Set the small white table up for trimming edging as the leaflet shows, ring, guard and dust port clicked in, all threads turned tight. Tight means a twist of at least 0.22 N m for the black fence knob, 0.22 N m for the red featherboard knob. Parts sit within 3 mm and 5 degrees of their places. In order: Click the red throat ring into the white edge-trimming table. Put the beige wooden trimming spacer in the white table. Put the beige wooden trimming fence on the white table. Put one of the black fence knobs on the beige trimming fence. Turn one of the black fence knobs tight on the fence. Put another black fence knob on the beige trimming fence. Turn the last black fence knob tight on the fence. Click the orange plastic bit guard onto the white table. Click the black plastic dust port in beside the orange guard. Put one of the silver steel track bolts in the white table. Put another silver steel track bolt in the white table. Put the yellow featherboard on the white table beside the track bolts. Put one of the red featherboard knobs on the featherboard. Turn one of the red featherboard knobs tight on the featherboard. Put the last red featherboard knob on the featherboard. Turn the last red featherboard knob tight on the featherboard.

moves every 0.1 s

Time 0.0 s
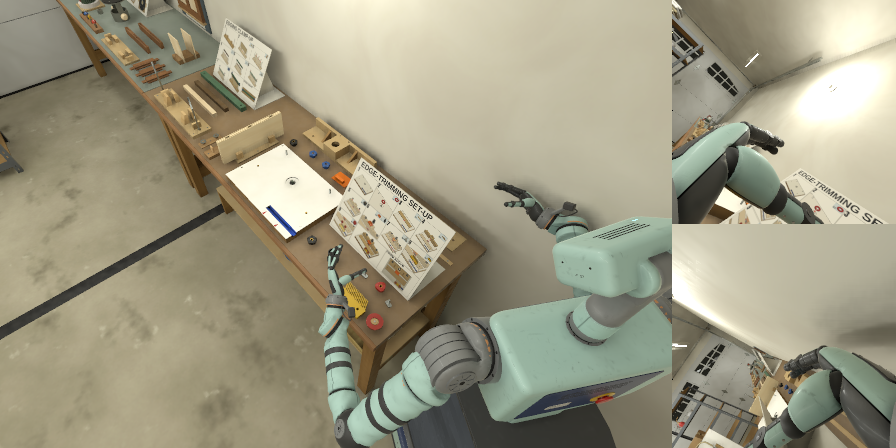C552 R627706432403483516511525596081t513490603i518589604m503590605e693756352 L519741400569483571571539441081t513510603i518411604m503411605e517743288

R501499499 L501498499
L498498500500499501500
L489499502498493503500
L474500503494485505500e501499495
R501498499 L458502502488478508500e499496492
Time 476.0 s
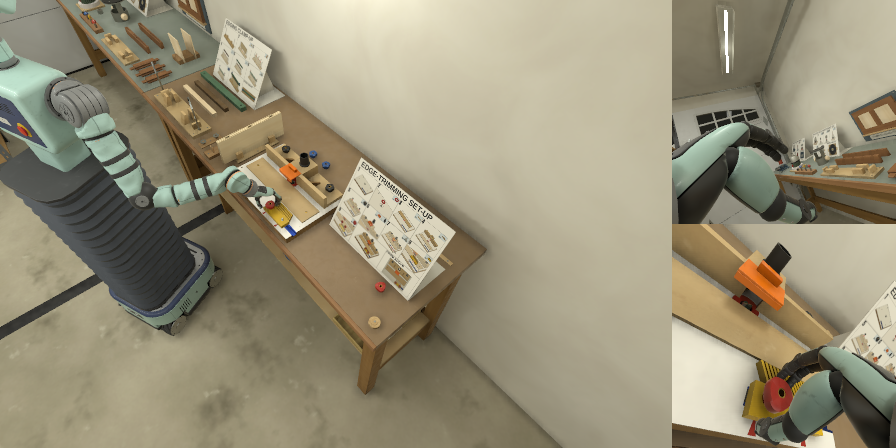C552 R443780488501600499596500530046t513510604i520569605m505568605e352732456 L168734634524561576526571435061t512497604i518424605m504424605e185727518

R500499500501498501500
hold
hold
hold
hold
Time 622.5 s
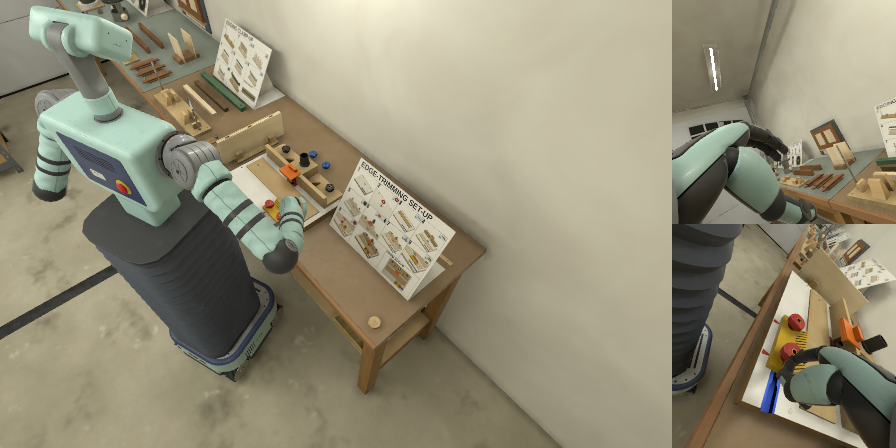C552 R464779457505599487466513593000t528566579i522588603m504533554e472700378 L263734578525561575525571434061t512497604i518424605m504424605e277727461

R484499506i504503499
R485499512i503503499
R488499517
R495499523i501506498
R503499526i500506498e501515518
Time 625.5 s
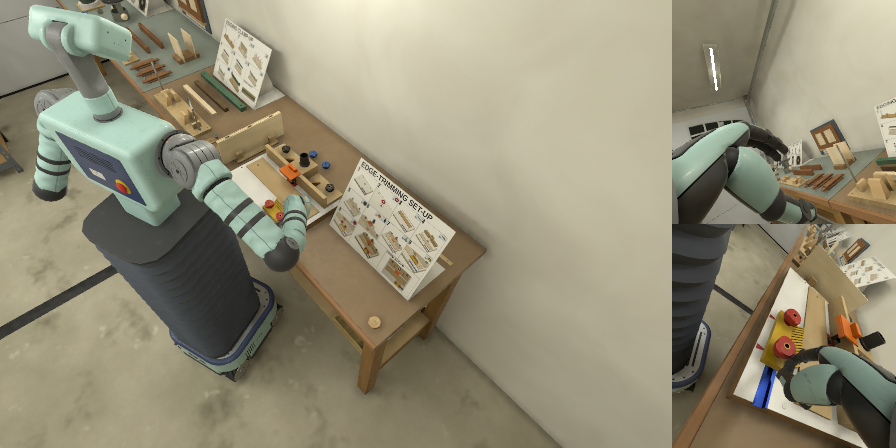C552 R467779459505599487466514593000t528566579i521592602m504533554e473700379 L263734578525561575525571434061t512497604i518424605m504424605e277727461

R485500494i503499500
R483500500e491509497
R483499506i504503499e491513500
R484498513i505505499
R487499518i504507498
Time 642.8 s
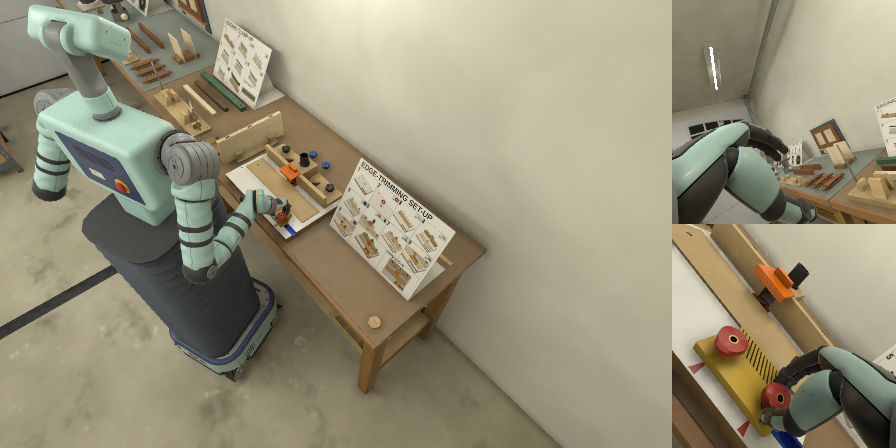C552 R456780474500600500570500572027t514520604i520558605m507560605e412732388 L263734579525561575525571434061t512497604i518424605m504424605e277727461

hold
R502499497500500500500
hold
Rt501527490i498485495m498485494
Rt500510498i499495499m499495499
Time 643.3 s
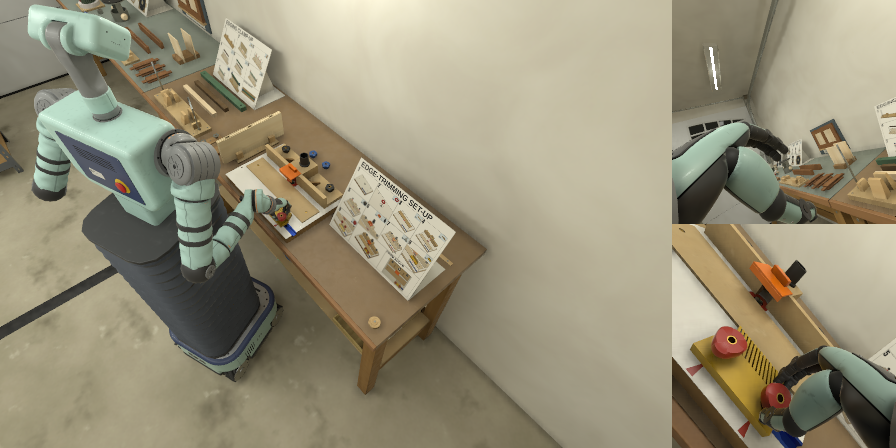C552 R456780473500600501571500571028t514519604i521559605m507561605e411732389 L263734579525561575525571434061t512497604i518424605m504424605e277727461

Rt500499500i500501500m500501500
hold
Rt499498500i499501500m501501500
Rt499498500i499501500m500501500
R500500500t499493499i499503499m500504499
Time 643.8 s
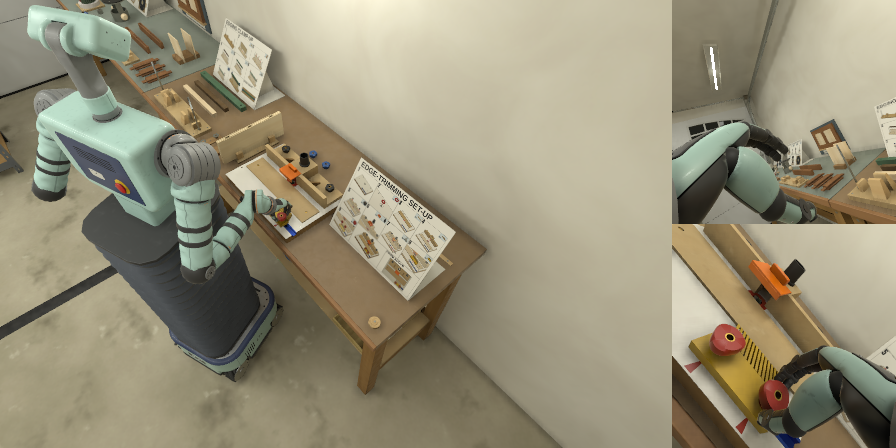C552 R456780473500600500571500571034t514517605i521563606m507564606e411732388 L263734578525561575525571434061t512497604i518424605m504424605e277727461

Rt499491500i499508499m499509499
Rt499493500i499508499m499507499
Rt499497500i499505500m498503500
Rt499500500i500500501m499498500
Ri500498500
hold
Ri500499500
hold
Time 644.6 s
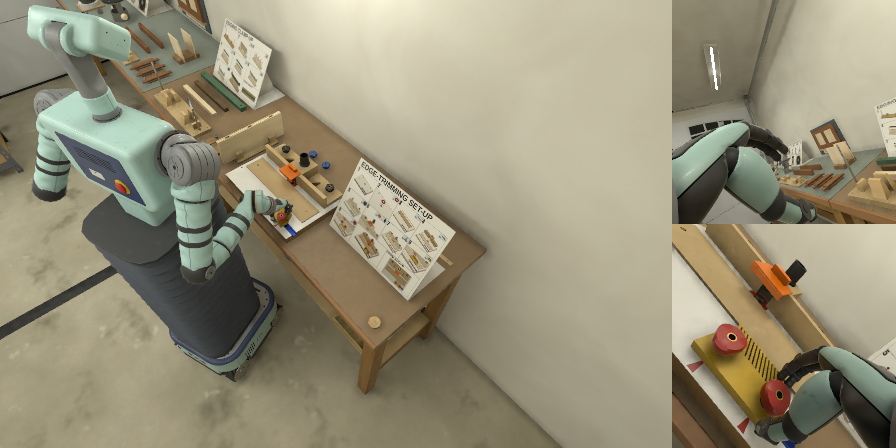C552 R456780473500600500570500571046t513510604i520569605m506569605e411732388 L263734578525561575525571434061t512497604i518424605m504424605e277727461

hold
hold
R502500501
R502500502
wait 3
R501499500500478500500
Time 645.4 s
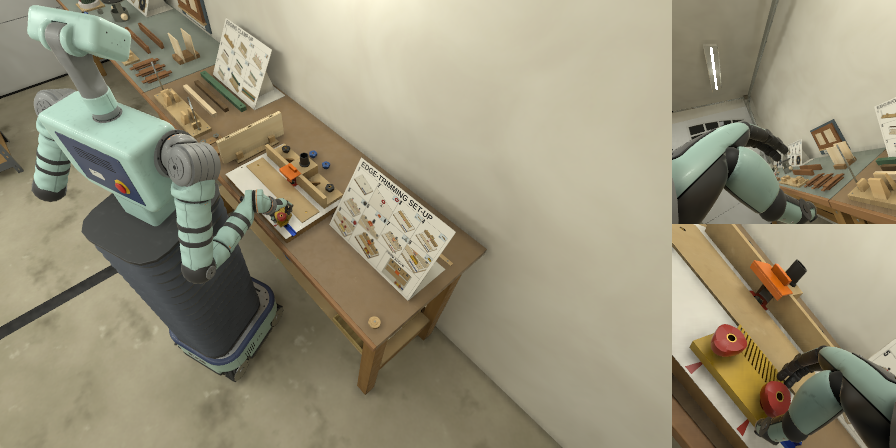C552 R456781473500600500570500571047t513510604i520569605m506569605e411732389 L263734578525561575525571434061t512497604i518424605m504424605e277727461

R501499501500456500500
R501500500500449501500
R502500500500448502500
R501499500500447502500
R501499500500447501500
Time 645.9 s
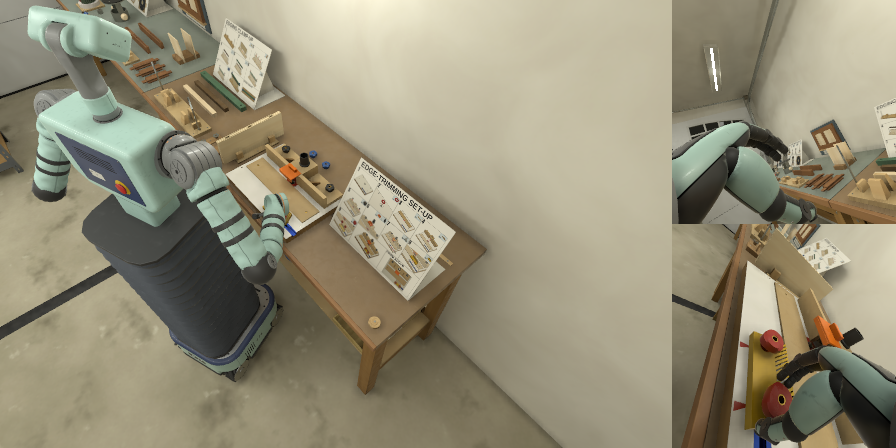C552 R456781473501600500486500599046t513510604i520569605m506569605e462715382 L263734578525561575525571434061t512497604i518424605m504424605e277727461

R503499499499449501500e574450543
R504498499499450501500
R503497500499449501500e527486540
R501497500499448501500
R499498500499448502500
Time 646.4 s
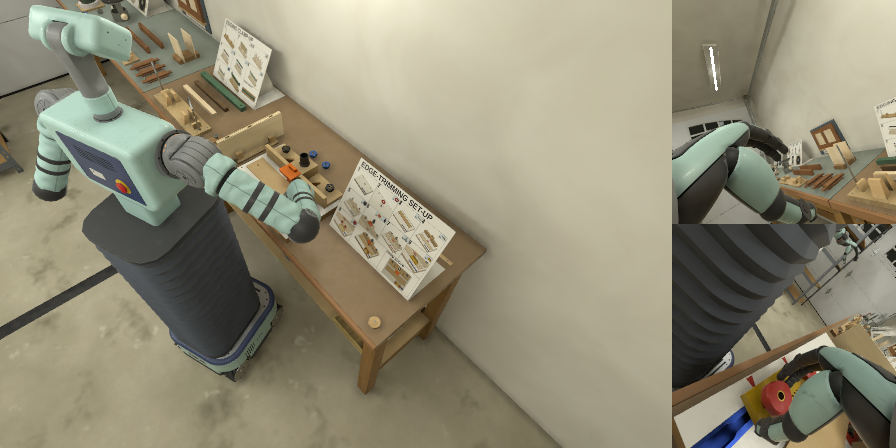C552 R457781473502600500415501553046t513510604i520569605m506569605e486701403 L263734579525561575525571434061t512497604i518424605m504424605e277727461

R499498501499451502500
R500498501499469501500
R500498501499489500500
R500499500
R500499499
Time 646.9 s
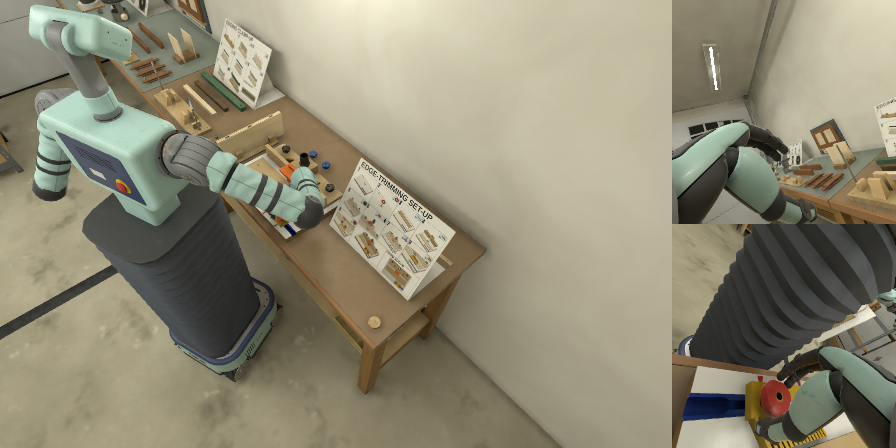C552 R457781473500600500400500499046t513510604i520569605m506569605e488703414 L263734579525561575525571434061t512497604i518424605m504424605e277727461

hold
hold
hold
R499498499
hold
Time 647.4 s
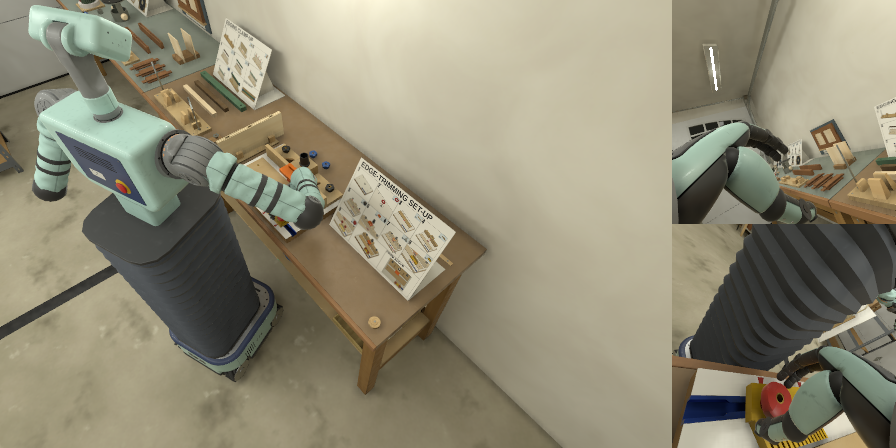C552 R456781473500600500400500499046t513510604i520569605m506569605e488702414 L263734579525561575525571434061t512497604i518424605m504424605e277727461

hold
hold
Rt500505500i500495500m500495500
hold
Rt500505500i500495500m500495500
Rt500504500i500495500m500495500
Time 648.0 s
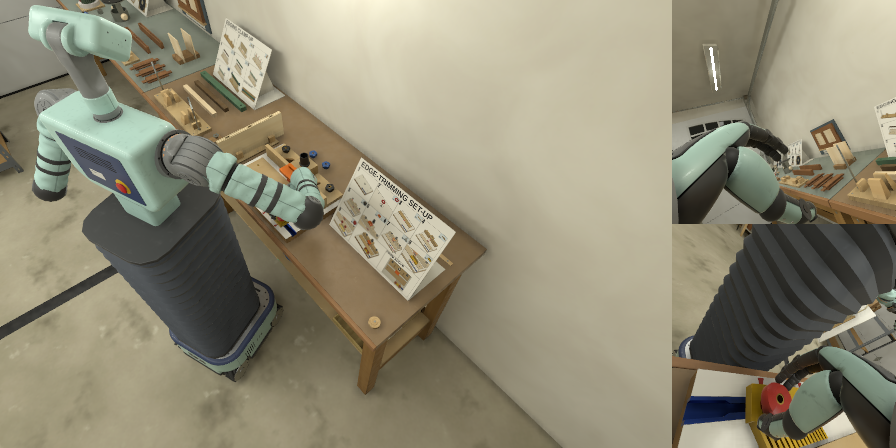C552 R456781473500600500400500499036t513515604i520564605m506563605e488702413 L263734579525561575525571434061t512497604i518424605m504424605e277727461

Rt500504500i500495500m500495500
Rt500504500i500495500m500495500
Rt500499500i500494500m500501500
Rt500507499i500496499m500497499
Rt502522494i499491497m499490496
Rt503528491i498488496m499486495
Rt503526492
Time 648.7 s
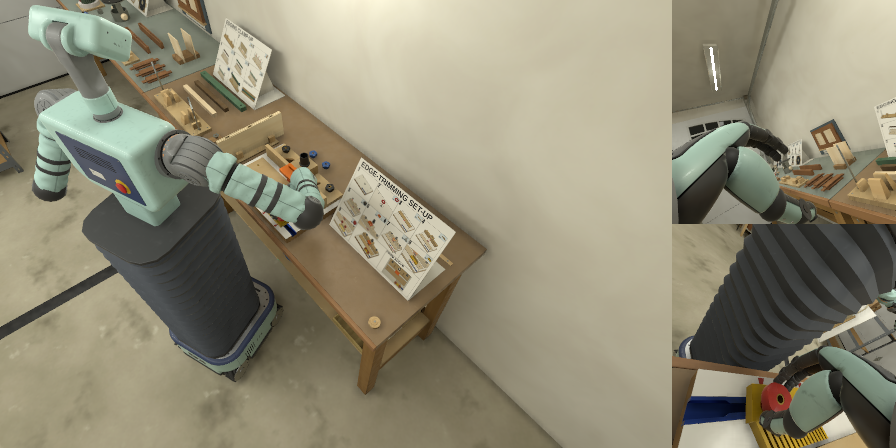C552 R456781473500600500400500499029t513518604i520559605m505561605e488702413 L263734579525561575525571434061t512497604i518424605m504424605e277727461

Rt503526492i498487497m500486496
Rt503529490i498485496m500484495
Rt503532488i498483495m499483494
Rt502526491i499487496m499487495
R500499500500506500500
R500499501500517500500t503529490i499486496m500485495
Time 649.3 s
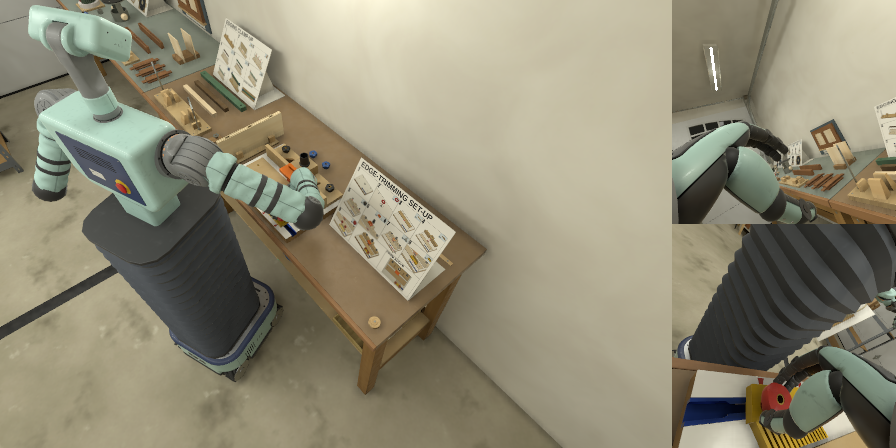C552 R456781473500600500400500503028t513518604i520558605m505560605e488702413 L263734579525561575525571434061t512497604i518424605m504424605e277727461

R500499500500525500500t503528490i498487496m500486495
R500499500501528500500t502526492i498488497
R500499500501528500500m499487495
R501499500500527500500t503529490i498486496m499485495
R501499500500521500500t503528491i498487496m499486495
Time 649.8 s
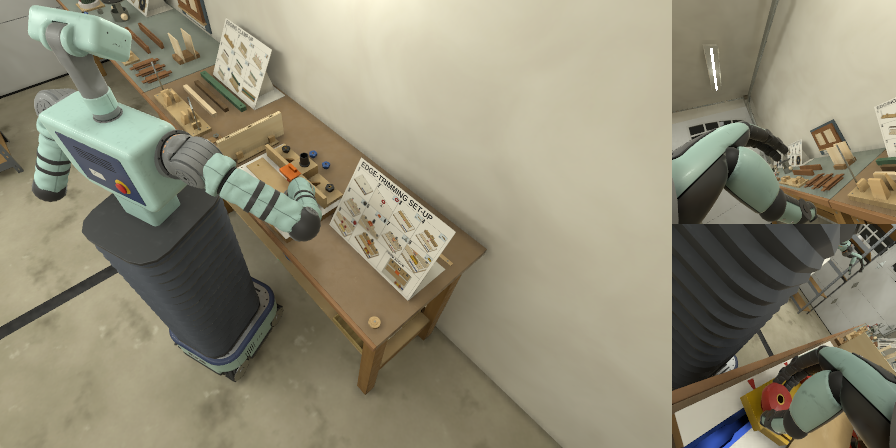C552 R456781473500600500411500546029t512518604i520558605m506560605e486700402 L263734578525561575525571434061t512497604i518424605m504424605e277727461

Rt504531488i498485495m499483493
Rt504530490m499484494
Rt504531488
Rt505534486i497483494m498482492
R501499500500507500500t505535485m498481492
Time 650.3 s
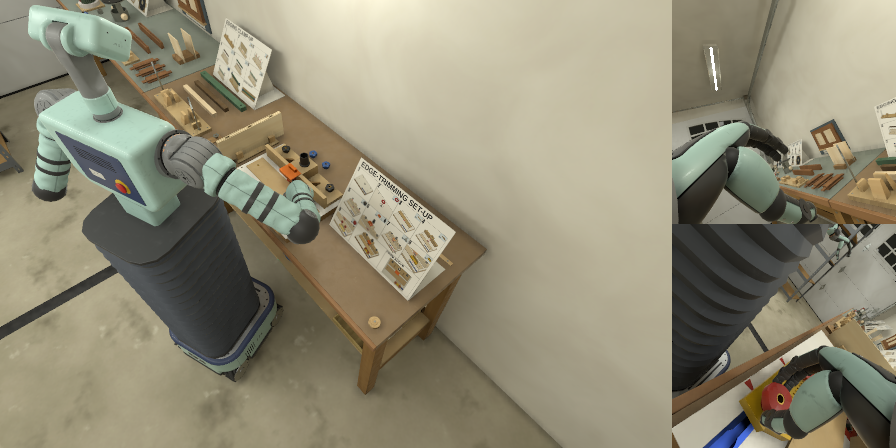C552 R456781473500600500419500559028t512519604i521558605m505560605e485700400 L263734579525561575525571434061t512497604i518424605m504424605e277727461

R501499500500518500500
R501499500500525500500
R500499500500527500500
R500499500500527500500
R500499500500528500500e475518475
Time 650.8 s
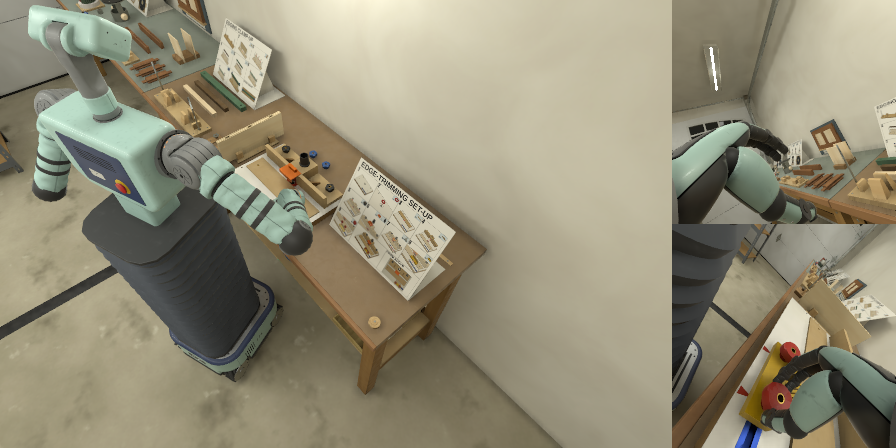C552 R456781473500600500450500587028t512519604i521558605m504560605e481701392 L263734578525561575525571434061t512497604i518424605m504424605e277727461

R501499500500522500500
hold
R501499500500503499500
hold
hold
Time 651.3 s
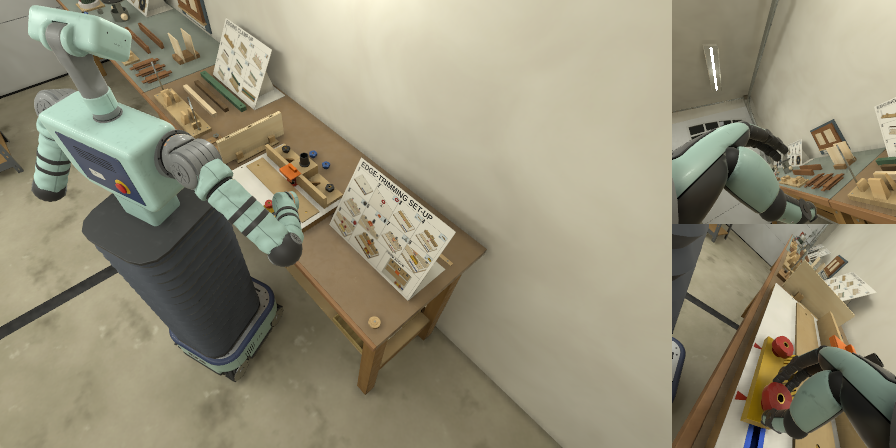C552 R456781473500600500468500595028t512519604i521558605m504560605e474706386 L263734579525561575525571434061t512497604i518424605m504424605e277727461

Ri497481494
R501499500500506500500
R501499500500517500500
R500499500500525500500
R500499500500528500500
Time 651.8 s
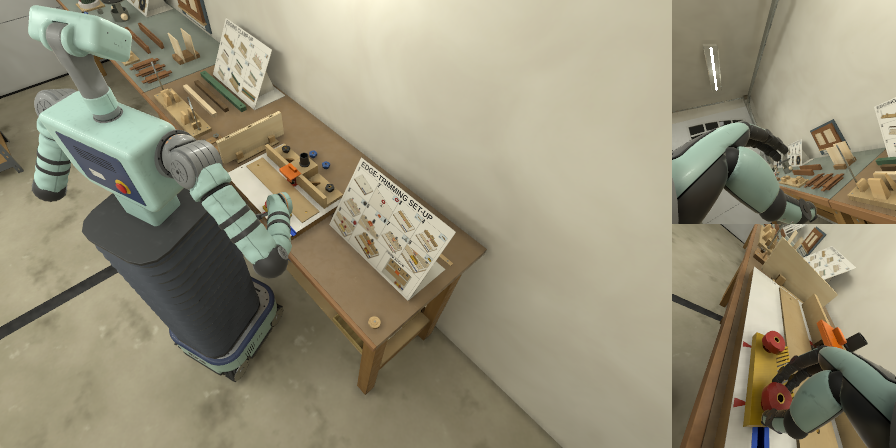C552 R456781473499600500490500599027t511519604i522558605m504560605e465712382 L263734578525561575525571434061t512497604i518424605m504424605e277727461

R501499499500528500500
R501499499500528499500
R501499499499522499500t507534486i496481493
hold
R501499499500503499500
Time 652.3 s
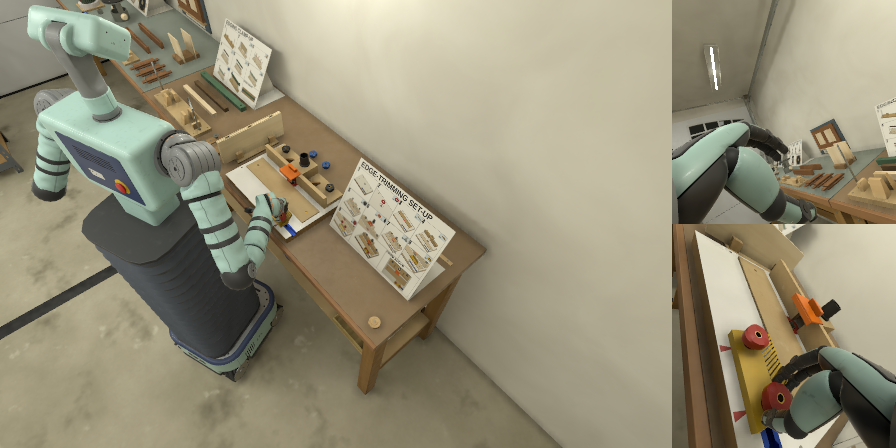C552 R456781473500600500530500596027t511519604i522558605m504561605e443724379 L263734579525561575525571434061t512497604i518424605m504424605e277727461

hold
R501499499500500500500
R501499499500505500500
R501499499499515500500
R501499499499522500500t507534486i495480493
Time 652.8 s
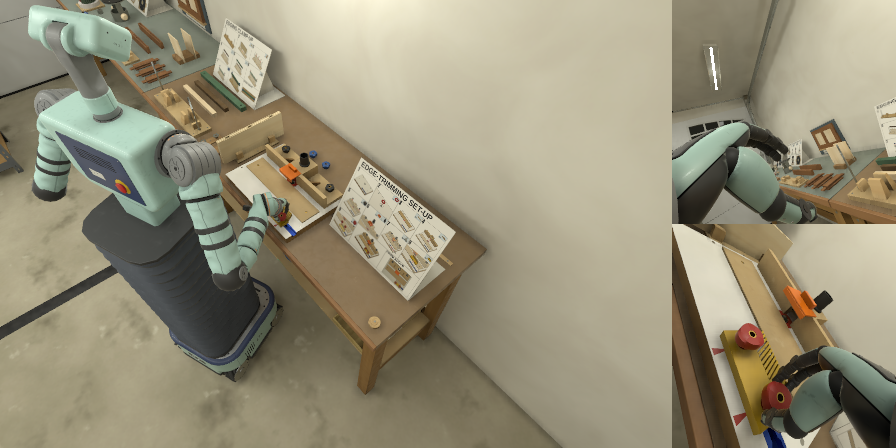C552 R456781473500600500544500590027t512519604i522559605m504560605e436726380 L263734579525561575525571434061t512497604i518424605m504424605e277727461

R501499499500525500500
R501499498500525500500
R501499498499525500500e458508518
R501499498499519500500e475505513
R501499498499509499500
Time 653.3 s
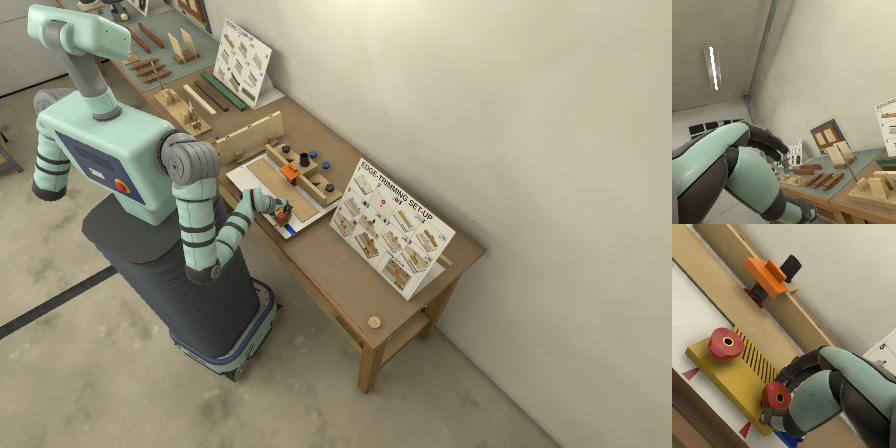C552 R456781473500600501575500566028t514519604i520560606m504560605e414732388 L263734579525561575525571434061t512497604i518424605m504424605e277727461

hold
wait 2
Rt502518495i498489497m501490497
Rt499500500i500499500m500499500
Rt500499500i500501500m500501500
Rt500499500i500501500m500501500
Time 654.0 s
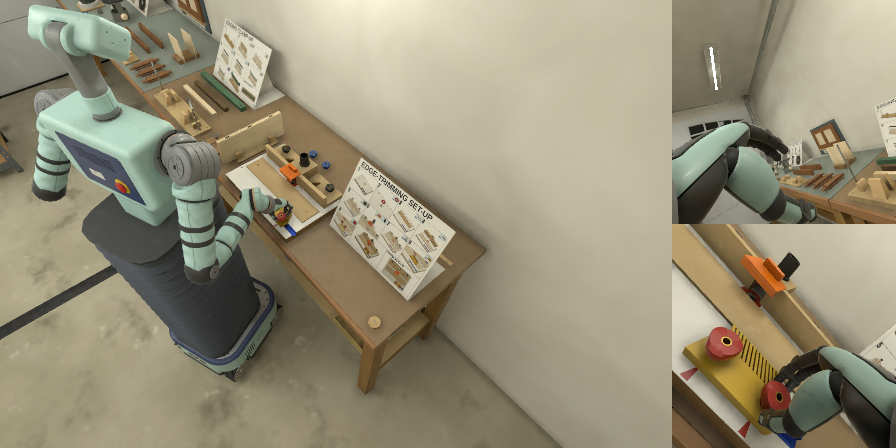C552 R456780473500600500576500565032t514518604i520562606m504562606e413732388 L263734579525561575525571434061t512497604i518424605m504424605e277727461

Rt500498500i499501500m500501500
R500500500500500501500t500497500i499501500m500502500
Rt499491500i499507500m500508500
Ri500508499m501508500
Rt499495500i500506499
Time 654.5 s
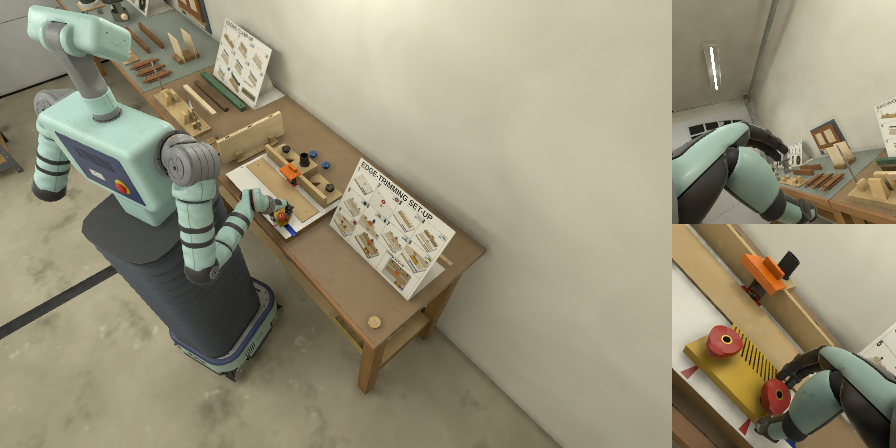C552 R456781473500600500576500565047t513510604i520570605m504569606e413732388 L263734578525561575525571434061t512497604i518424605m504424605e277727461

Ri500500499m501501500
Ri500498500m501499500
hold
Rt500501500
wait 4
R502500501
hold
hold
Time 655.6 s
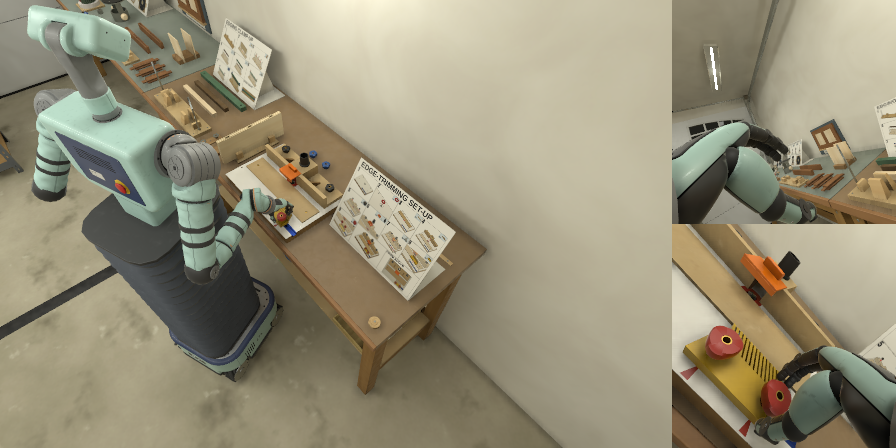C552 R456781473500600500576500565047t513510604i520569605m505569606e414732388 L263734578525561575525571434061t512497604i518424605m504424605e277727461

hold
R501499501500481500500
R501499501500461500500e575482471
R502499500501454500500
R502500500500454501500
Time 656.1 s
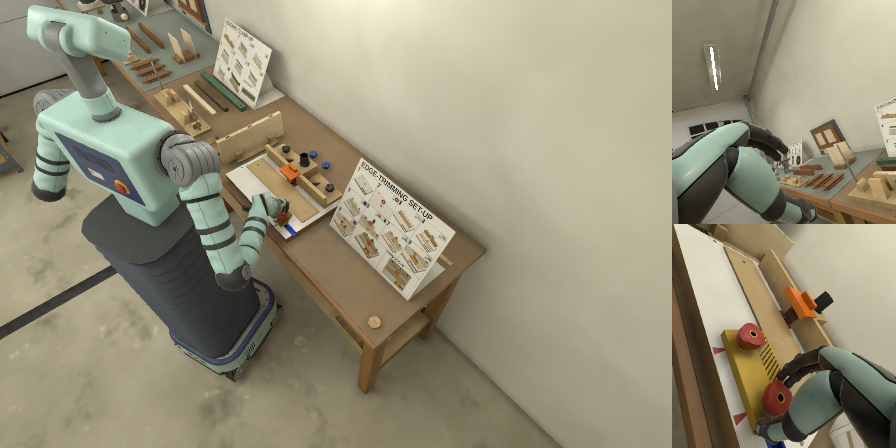C552 R456781473501600500539499592047t513510604i520569605m505569606e438725380 L263734578525561575525571434061t512497604i518424605m504424605e277727461

R501499501500453502500
R502499500500457502500
R503498499500474501500
R502498500
R500498500500498501500
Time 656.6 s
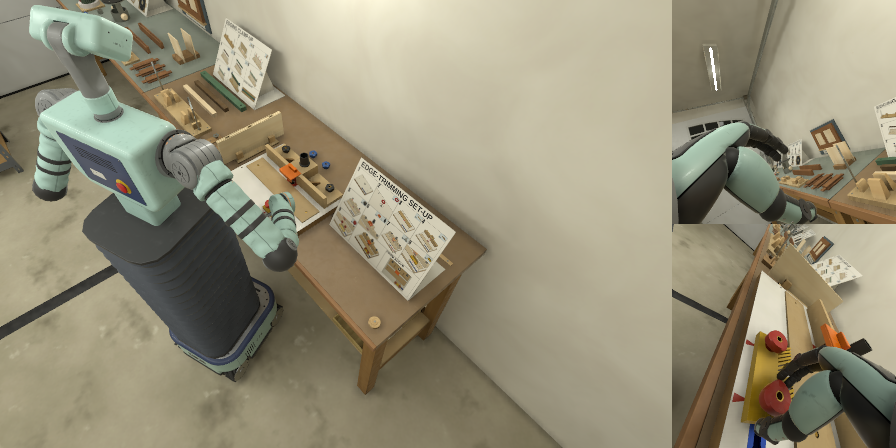C552 R457781473500600500482500598047t513510604i520569605m505569606e471708384 L263734579525561575525571434061t512497604i518424605m504424605e277727461

hold
R500499500
hold
hold
Rt500505500i500495500m500494500
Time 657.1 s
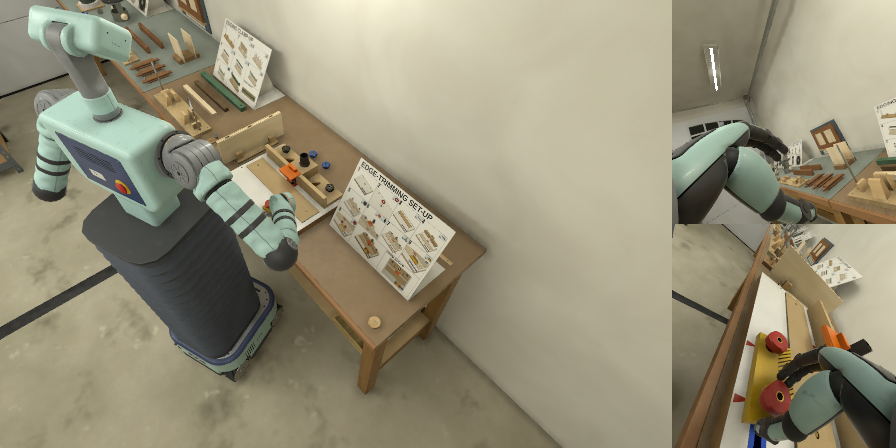C552 R456781473500600500482499598046t513510604i520569605m505569606e471708384 L263734578525561575525571434061t512497604i518424605m504424605e277727461

hold
Ri500495500m500494500
Rt499504500i500495500m500494500
Rt499504500i500495500m500494500
Rt500504500i500495500m500499499
Rt500504500i500501500m500500499
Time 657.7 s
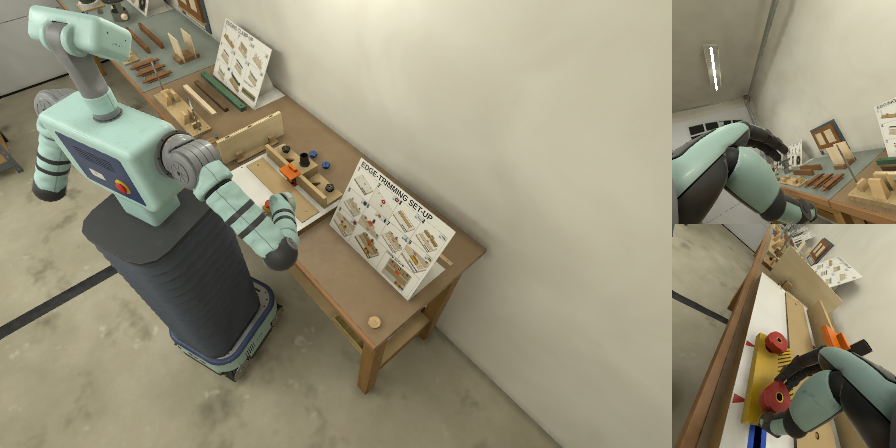C552 R456781473500600500482499598032t513516605i520561606m505561606e471708384 L263734578525561575525571434061t512497604i518424605m504424605e277727461

Rt501513497i499494498m500492497
Rt502526492i499487497m499485495
Rt504535485i498481494m499480492
Rt504534486
Rt505534485i498480494m500480492
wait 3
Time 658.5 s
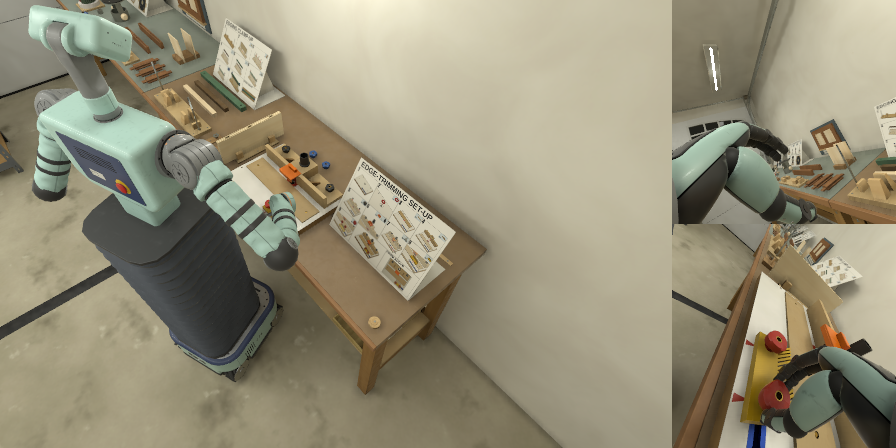C552 R457781473500600501482499598028t513519604i521560605m506560605e471708384 L263734578525561575525571434061t512497604i518424605m504424605e277727461

R499499500499509500500
R499499500499517500500
R499499500500520500500
R500499500500520500500
R501499499500513500500t511535485i496483495m497480492
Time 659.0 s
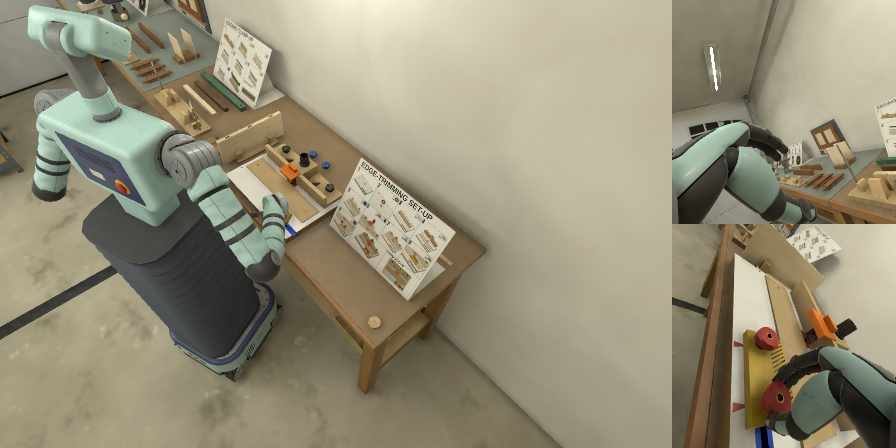C552 R456781473499600500505500600027t507519604i522558605m508560605e458716380 L263734578525561575525571434061t512497604i518424605m504424605e277727461

hold
Rt515535485m497479491
hold
R502499500500503499500t516535485i496483494
R502499500500511499500
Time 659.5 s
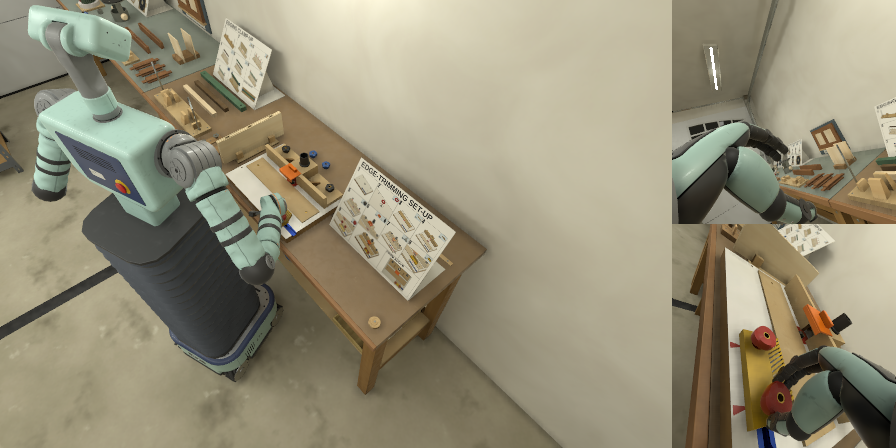C552 R456781473500600501513499599027t505519603i521558605m508560605e455718379 L263734579525561575525571434061t512497604i518424605m504424605e277727461

R502499500499518500500t518536484
R502499499499514500500
hold
Rt514535484m496477491
R505499499
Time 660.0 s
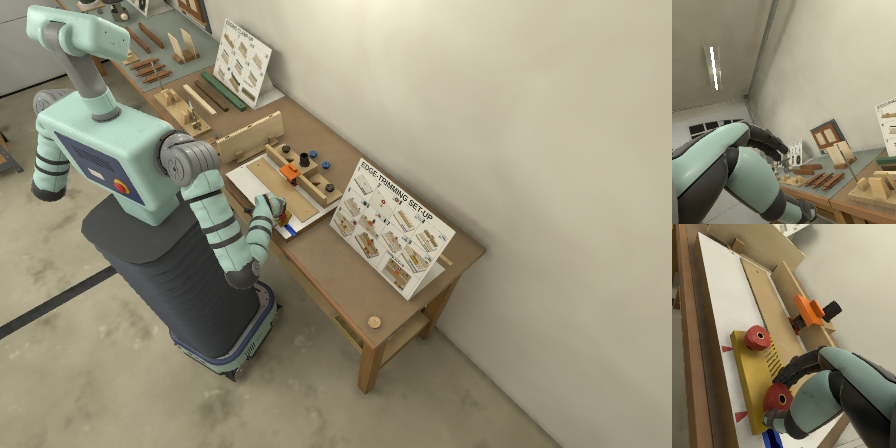C552 R455781473500600500529500596027t510520604i521557605m508561606e446722379 L262734579525561575525571434061t512497604i518424605m504424605e277727461

R505499499500504500500
R505499499500512500500
R505499499500519500500
R505499499499515499500
Rt516536483m499476489
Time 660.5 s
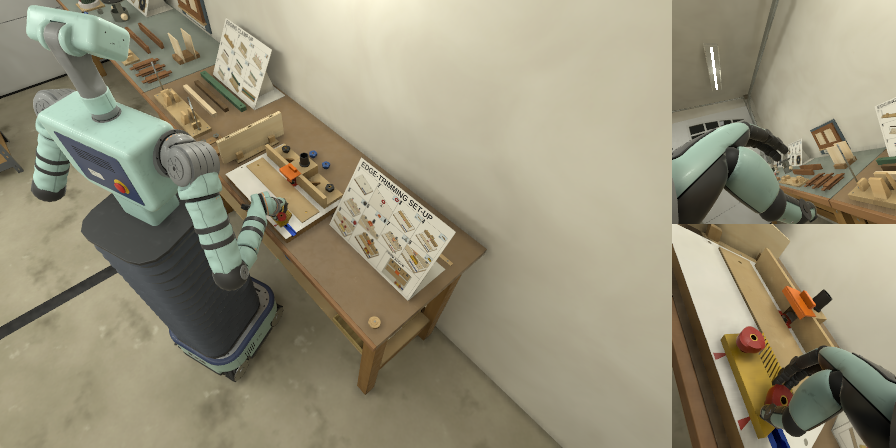C552 R455781474499600500544500590022t519524603i520555605m505562606e436726380 L262734579525561575525571434061t512497604i518424605m504424605e277727461

Rt498530486i498487495m499478491
Rt491515493
R505499493500503500500t491500502
R504499492500510499500t493504500i498485495m498480491
R504499492500517499500t493505499m498479491
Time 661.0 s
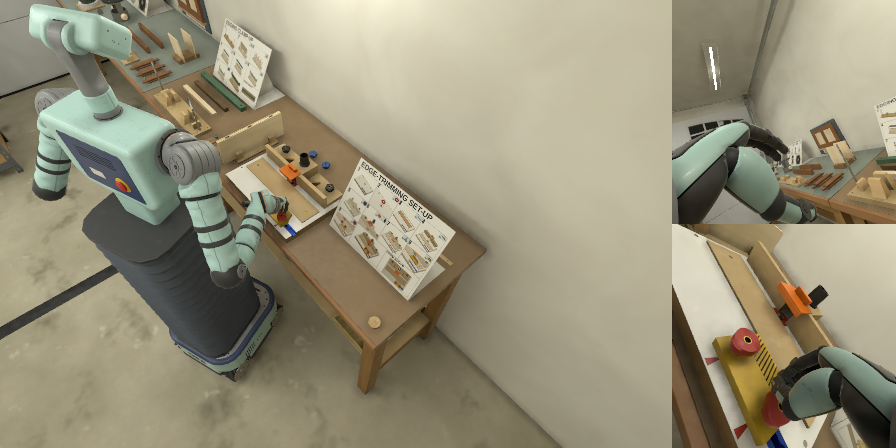C552 R456781475499600501551500586000t525548593i520552604m506556605e432728382 L263734579525561575525571434061t512497604i518424605m504424605e277727461

R504499492499521499500i497484495m498478491
R503500492499520500500t492507497i497483494m499477490
R501501492499513500500t493507497i497482493m497477490
Rt495507496i497481492m496477489
Rt495508496m497477489
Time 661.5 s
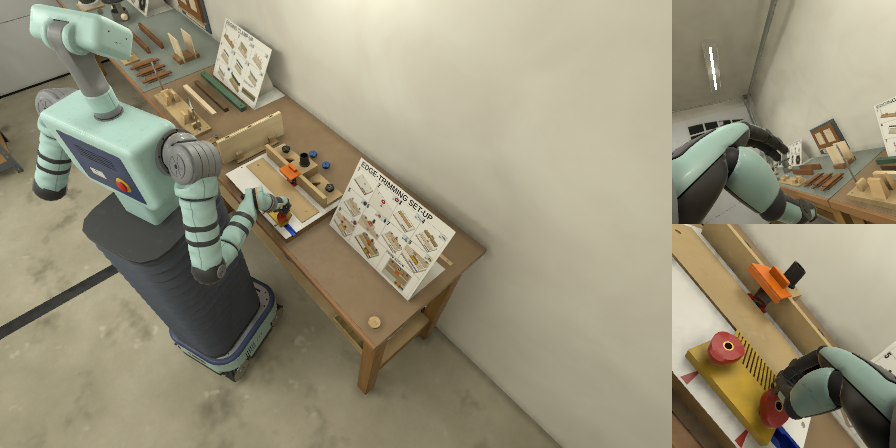C552 R457780475500600501571500571000t522550594i520552605m508554606e418732387 L263734579525561575525571434061t512497604i518424605m504424605e277727461

hold
R500501491t497507497
Rt496496503i501488496m498486493
Rt494473509i502506500m499505498
Rt493460510i503519500m500518499
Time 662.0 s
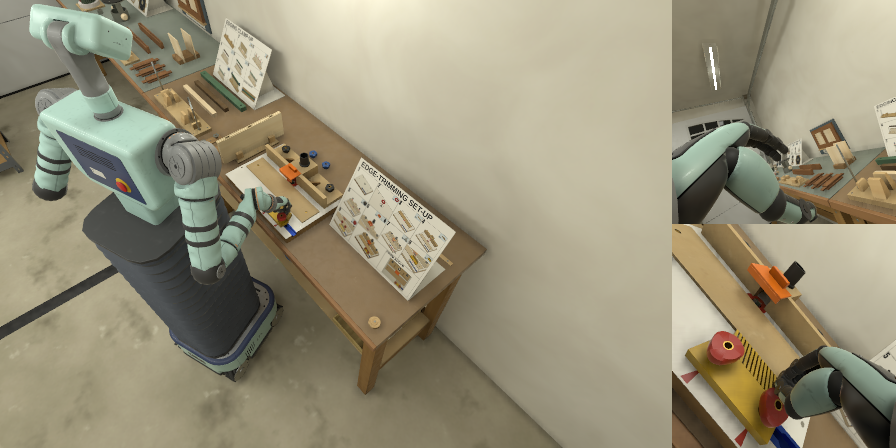C552 R457780475500600501571499570000t520549594i519556606m505557606e418732387 L263734579525561575525571434061t512497604i518424605m504424605e277727461

Rt492452510i502519500m500520499
Rt491447507i501516499m500516499
Rt493450501i500506499m500506499
Rt494452497m500501500
Rt497468495m500499500
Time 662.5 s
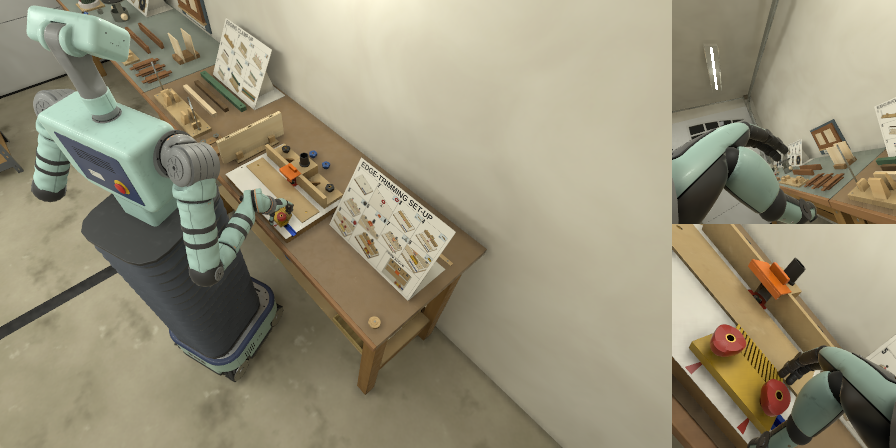C552 R456781473500600500571500570073t510488602i520574605m506575605e417731386 L263734579525561575525571434061t512497604i518424605m504424605e277727461

Rt502505500
Rt503518504
Rt502518503
hold
Rt500504500
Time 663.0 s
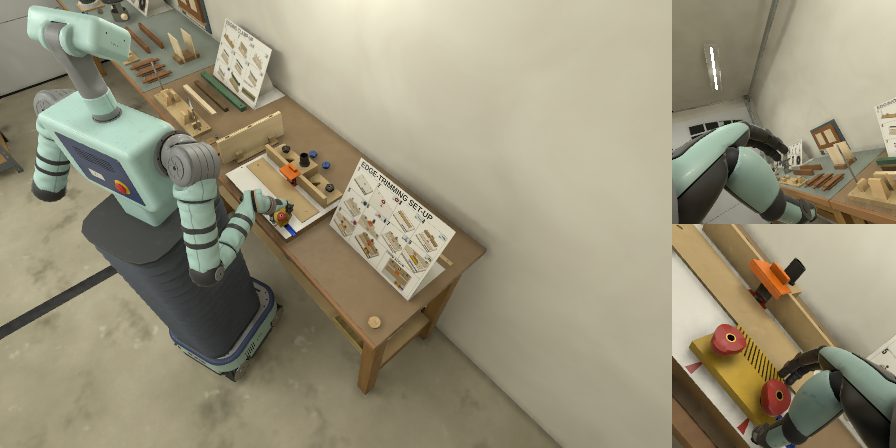C552 R456781473500600500571500570057t513504604i520574605m505574605e417731386 L263734578525561575525571434061t512497604i518424605m504424605e277727461

hold
hold
hold
hold
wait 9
R501494501
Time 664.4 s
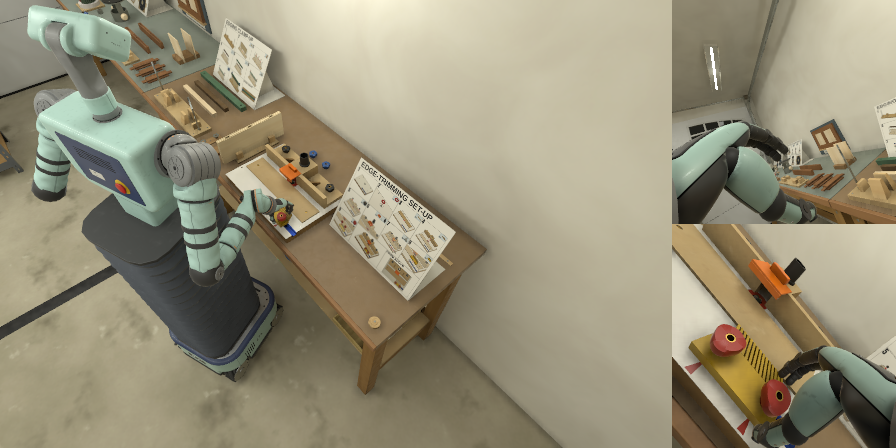C552 R456781473500600500571500570056t513505604i520574605m505574605e417731386 L263734578525561575525571434061t512497604i518424605m504424605e277727461

R501488501
R501483500
R501482500
R501488500
R501495501
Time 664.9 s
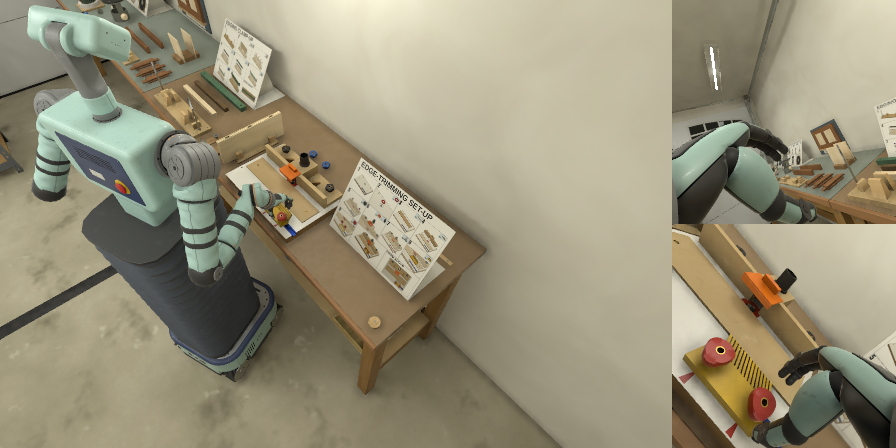C552 R456773473500600500571500570056t513505604i520574605m505574605e416731386 L263734578525561575525571434061t512497604i518424605m504424605e277727461

hold
hold
R501499500500496500500t500504500i500496500m500497500
R501499500500491500500t500506500i500497500m500498500
R501500500500486500500t501517499i500491500m500492499
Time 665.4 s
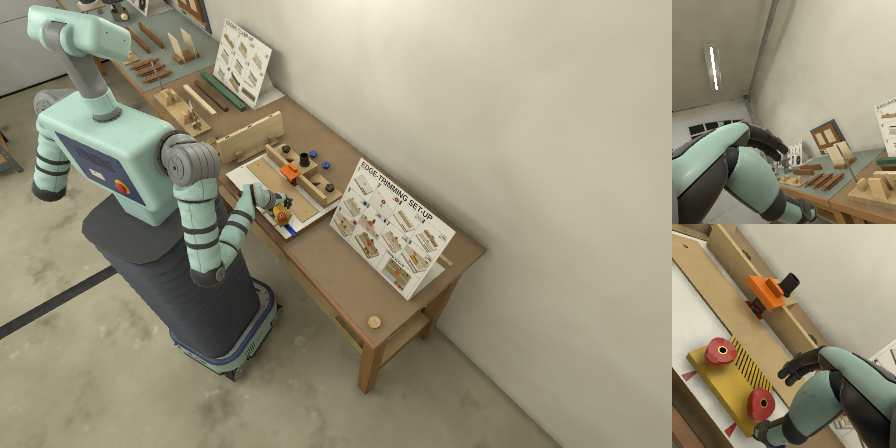C552 R456773473500600500567500575052t513508604i520571605m505572605e420731385 L263734578525561575525571434061t512497604i518424605m504424605e277727461

R502500500500483500500t500503500i500498500m500499500
R502499500500482501500t500497500m500499500
R501499501500482501500
R501499501500482500500
R501499501500482500500
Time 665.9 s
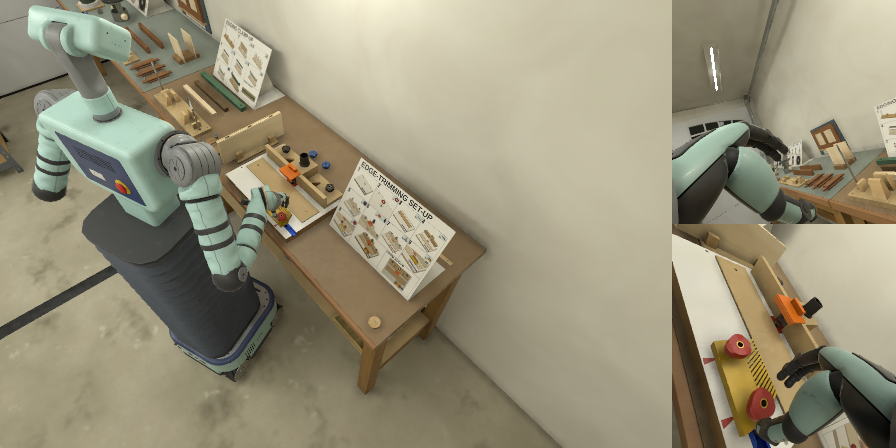C552 R456773473500600500541500591047t513510604i520569605m505570605e437725379 L263734578525561575525571434061t512497604i518424605m504424605e277727461

R501499501500482501500
R501499501500482501500
R501499500500482501500e539479500
R501500500500482501500
R501500501500482501500
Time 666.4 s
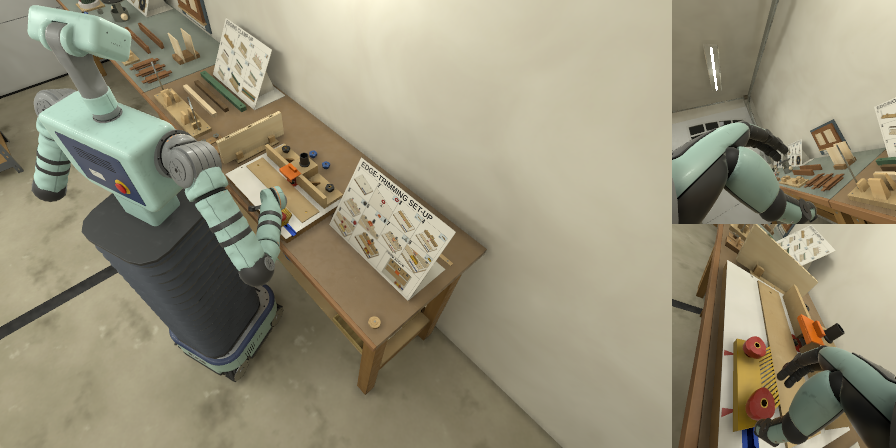C552 R456773473500600500504500600048t513509604i520569605m505570605e457715378 L263734578525561575525571434061t512497604i518424605m504424605e277727461

R500499501500482500500
R500499500500482500500
R501499500500482501500
R501499501500482501500
R500498501500482501500
